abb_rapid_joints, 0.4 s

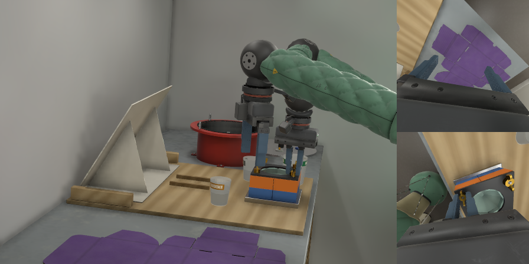R joints 123 41 -109 122 -68 81 15, 614 -105 113, 0 0 -100, 87 -50 0, 16. L joints 112 39 -91 89 106 -103 51, 824 197 234, 0 0 -100, 0 100 0, 110. Torso joints 457. Base. Camera 1236 1571 576, -20 -96 -21, -98 19 7
T_ROB_R: MoveAbsJ [123.2,41.2,-109.0,121.6,-67.5,80.8,14.6], vmax, fine, tool0;
T_ROB_R: g_MoveTo 16.0;
T_ROB_L: MoveAbsJ [111.6,39.0,-91.1,88.8,106.4,-102.5,51.4], vmax, fine, tool0;
T_ROB_L: g_MoveTo 110.0;
Set_torso [457.4];
Set_base [0.0,0.0,0.0];

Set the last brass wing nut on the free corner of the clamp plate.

T_ROB_R: MoveAbsJ [125.7,40.5,-112.1,121.8,-66.8,78.7,39.1], vmax, fine, tool0;
T_ROB_R: g_MoveTo 32.0;
T_ROB_L: MoveAbsJ [111.5,39.0,-91.1,88.8,106.3,-102.5,51.4], vmax, fine, tool0;
